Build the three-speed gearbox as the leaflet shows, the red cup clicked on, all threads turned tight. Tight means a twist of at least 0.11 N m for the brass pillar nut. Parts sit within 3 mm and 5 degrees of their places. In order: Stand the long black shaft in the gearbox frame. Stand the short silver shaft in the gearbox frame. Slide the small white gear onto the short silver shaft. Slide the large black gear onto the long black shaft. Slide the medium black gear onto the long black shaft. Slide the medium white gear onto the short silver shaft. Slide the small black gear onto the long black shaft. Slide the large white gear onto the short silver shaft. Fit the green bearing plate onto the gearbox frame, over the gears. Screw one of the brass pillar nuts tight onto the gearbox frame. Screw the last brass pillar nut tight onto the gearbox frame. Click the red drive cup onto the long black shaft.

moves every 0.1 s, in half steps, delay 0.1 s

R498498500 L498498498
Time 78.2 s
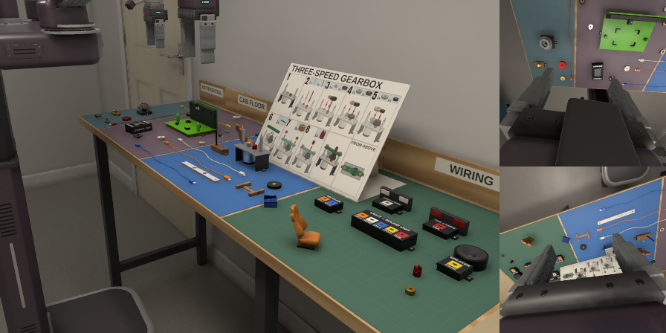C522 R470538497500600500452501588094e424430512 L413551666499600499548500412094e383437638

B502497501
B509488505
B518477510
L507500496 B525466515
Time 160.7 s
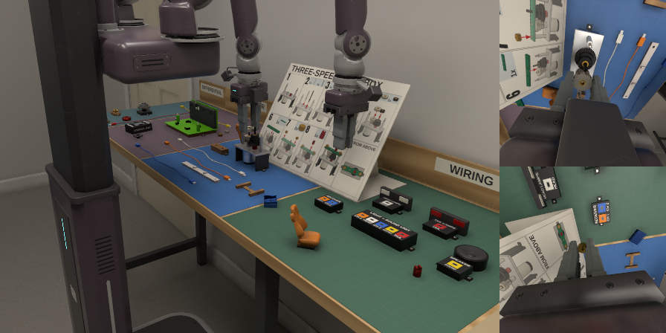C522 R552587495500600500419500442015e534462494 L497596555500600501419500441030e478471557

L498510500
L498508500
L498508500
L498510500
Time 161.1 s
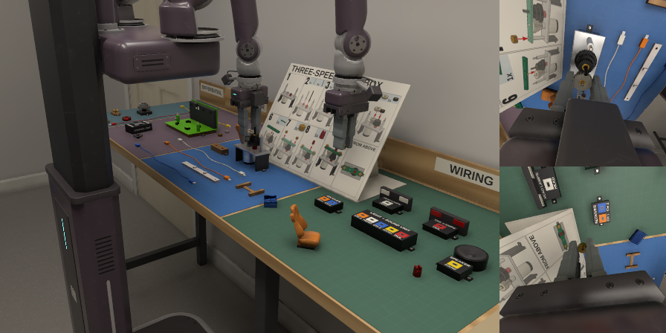C522 R552587495500600500419500442015e534462494 L497598555500600501419500441030e478473557

hold
L498498500
hold
hold
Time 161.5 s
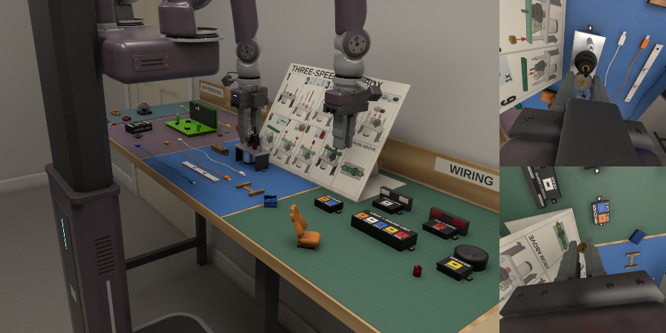C522 R552587495500600500419500442015e534462494 L497599555500600501419500441030e479474557

hold
hold
hold
L496500501500500500510
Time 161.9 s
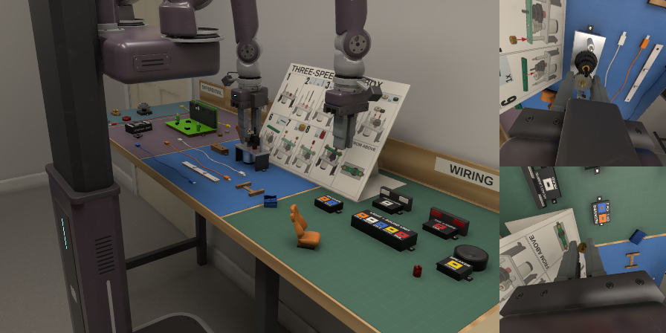C522 R552587495500600500419500442015e534462494 L497599555500600501419500441030e479474557

L496500501500500500509
hold
hold
L498490500
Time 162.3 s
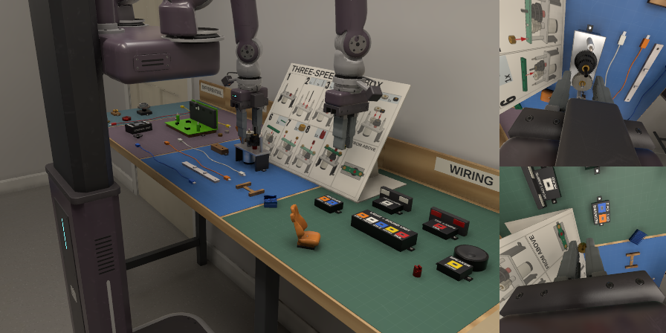C522 R552587495500600500419500442015e534462494 L497599555500600501419500441039e479474557

L498466500
L497444505
L497436515
L501446533500496500500
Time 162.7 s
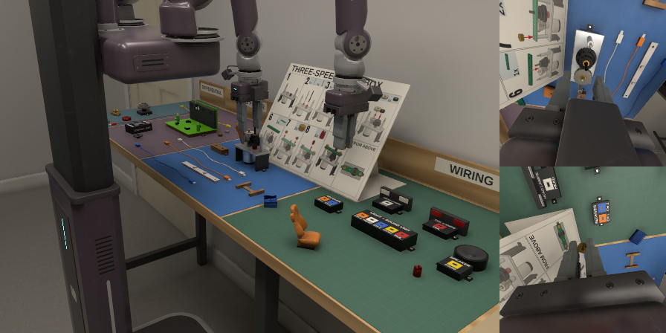C522 R552587495500600500419500442015e534462494 L497592555500600501419500442039e476468557

L507468564500494500500
L513488589500494500500
L513498603500494500500
L513500610500494500500
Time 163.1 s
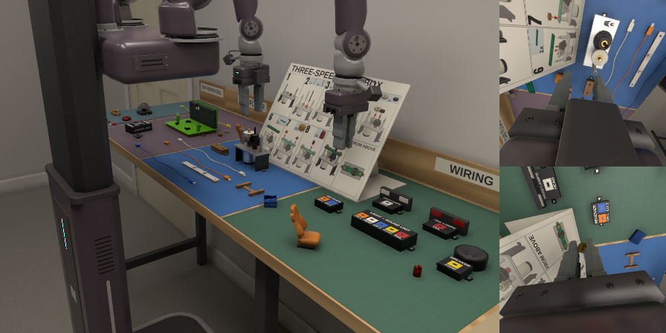C522 R552587495500600500419500442015e534462494 L499585567500600500421500439039e474462567

L515500609502494500500
L517498609502492500497
L520498606502492500500
L526500607502494500500
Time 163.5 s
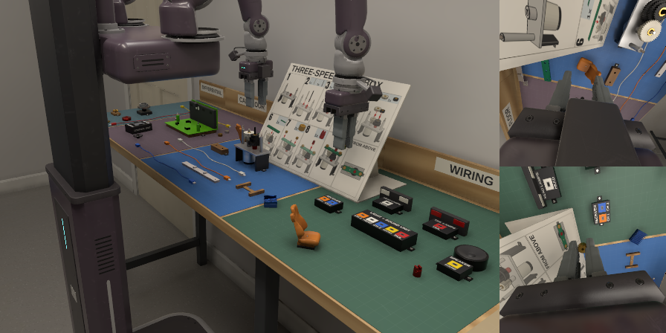C522 R552587495500600500419500442015e534462494 L503585590500600499424500435036e474464582

L537502597502494500500
L540514584502494500500
L535540560502494500500
L524568538502494500500
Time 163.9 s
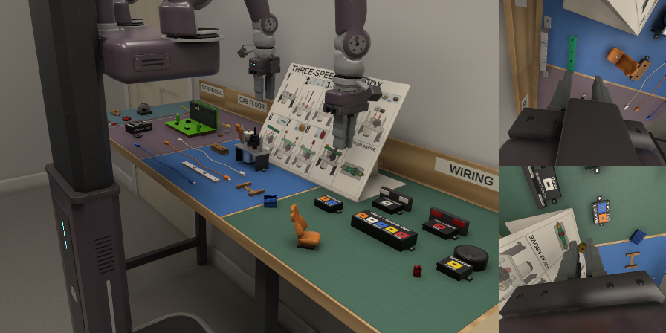C522 R552587495500600500419500442015e534462494 L510586610500600499427499432036e475470594

L512592518502494500500
L503598505502494498500
L498586500
L498560500
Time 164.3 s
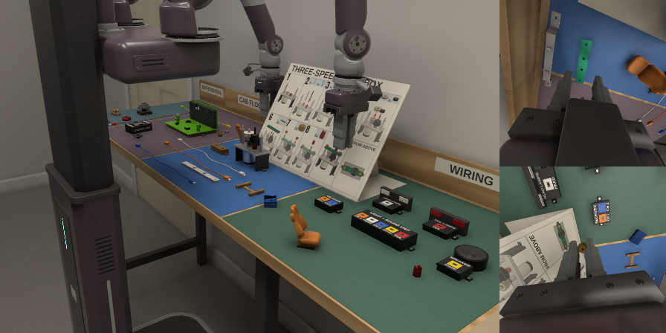C522 R552587495500600500419500442015e534462494 L514604615500600499430499429036e479488598

L498530498
L498508498
hold
hold
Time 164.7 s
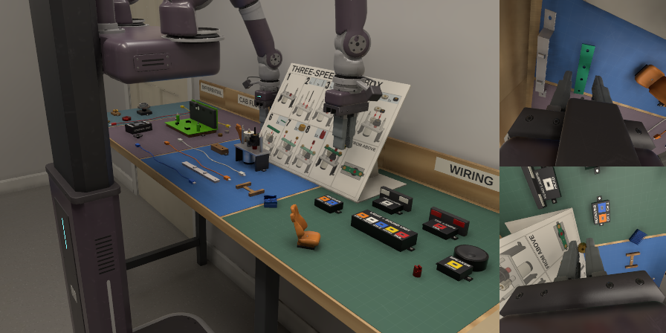C522 R552587495500600500419500442015e534462494 L514612615500600500430500428036e480495599

L496516501
L496532503
L496538503500500502500
L496532501
